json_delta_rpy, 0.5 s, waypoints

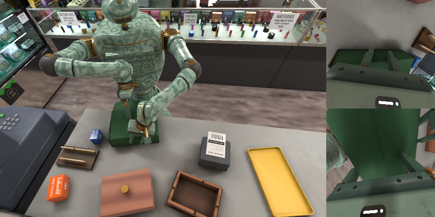R 482 -9 936, 37 -1 -93, 93 -2 37, 110. L 642 19 901, 8 -38 -92, -6 -92 38, 39. Base. Camera 1032 159 1601, -63 0 -78, 7 100 -6

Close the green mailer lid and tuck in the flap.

{"right": {"position": {"x": -0.1, "y": -1.0, "z": 5.1}, "rotation": {"roll": 0.0, "pitch": 0.4, "yaw": 0.6}}, "left": {"position": {"x": -1.0, "y": -0.3, "z": -0.2}, "rotation": {"roll": 0.0, "pitch": 0.1, "yaw": 0.0}}, "base": {"forward": 0.1, "left": 0.0, "turn_left": 0.0}}
